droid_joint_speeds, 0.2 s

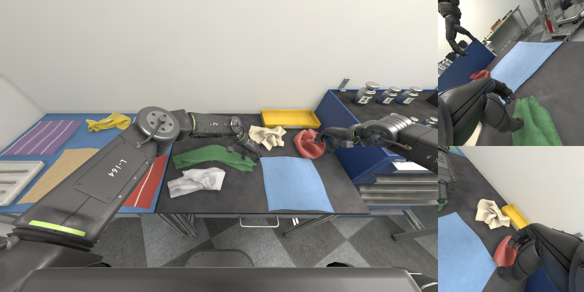R joints 110 85 -122 107 -102 41 -163, 496 -410 952, 0 0 -100, 98 18 0, 44, tips 13 11 104, 18 67 105, 3 68 105, -11 68 102, -23 70 92. L joints 86 -7 -126 52 -25 40 105, 514 -144 842, -1 -3 -100, 17 99 -3, 37, tips 13 -15 105, 20 -64 105, 5 -64 105, -8 -34 55, -18 -32 50. Torso joints 731. Base. Head 0 50. Camera 131 -3 1396, 64 0 -77, 0 -100 0

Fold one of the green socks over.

[0.00, 0.00, 0.00, -0.01, 0.01, 0.00, -0.01, 0.45, 0.000, 0.000, 0.000, 0.000, 0.000, 0.000, 0.000, 0.000, 0.000, 0.000, 0.000, 0.000, 0.000, 0.000, 0.000, -0.01, 0.00, 0.01, -0.01, -0.02, 0.01, 0.01, 0.55, 0.000, 0.000, 0.000, 0.000, 0.000, 0.000, 0.000, 0.000, 0.000, 0.000, 0.000, 0.000, 0.000, 0.000, 0.000, 0.000, 0.000, 0.000, 0.00, 0.00, 0.00]
